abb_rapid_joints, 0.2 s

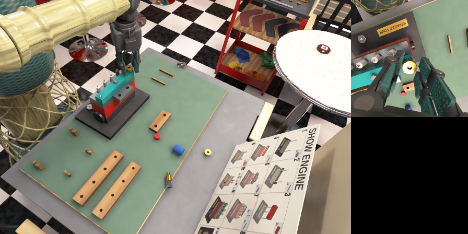R joints 113 14 84 112 111 82 -53, 540 162 182, 0 0 -100, 54 84 0, 30. Torso joints 559. Base. Camera 970 -283 724, -27 54 -80, 82 56 10
MoveAbsJ [113.3,14.5,84.1,111.5,111.1,82.0,-53.2], vmax, fine, tool0;
g_MoveTo 29.6;
Set_torso [559.5];
Set_base [0.0,0.0,0.0];

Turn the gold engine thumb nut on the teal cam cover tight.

MoveAbsJ [111.8,14.6,85.3,111.6,110.0,83.3,-66.3], vmax, fine, tool0;
g_MoveTo 2.0;
Set_base [0.0,0.1,0.0];
